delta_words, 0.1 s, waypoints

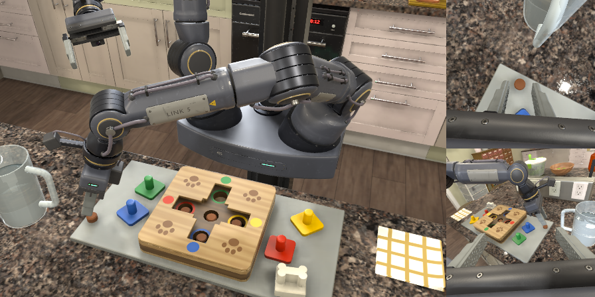R -277 406 831, 33 34 -88, -94 10 -32, 110. L -272 595 562, -35 93 -2, -5 0 100, 35. Camera 662, 0 63 78, 100 1 0

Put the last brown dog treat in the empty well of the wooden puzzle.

R right 0 tipaway 0 L left 3 down 16 cw 1
